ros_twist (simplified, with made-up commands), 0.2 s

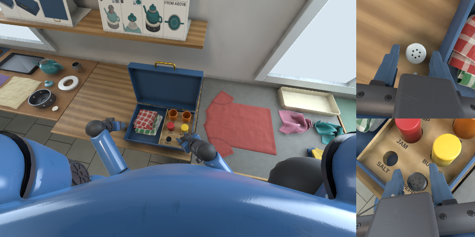R 325 -22 89, 52 41 -75, 62 -78 0, 43. L 411 361 71, 47 2 -88, 6 -100 0, 50. Base. Head 0 63. Camera 94 0 783, 45 0 -89, 0 -100 0

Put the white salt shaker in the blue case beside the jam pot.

right_twist: {linear: {x: -0.015, y: -0.041, z: 0.076}, angular: {x: -0.04, y: 0.08, z: -0.09}}
right_gripper: {position: 0.043}
left_twist: {linear: {x: 0.012, y: 0.000, z: -0.030}, angular: {x: 0.00, y: 0.00, z: 0.00}}
left_gripper: {position: 0.050}
cmd_vel: {linear: {x: 0.000, y: 0.000}, angular: {z: 0.00}}
head: {pan: 0.00, tilt: 0.00}
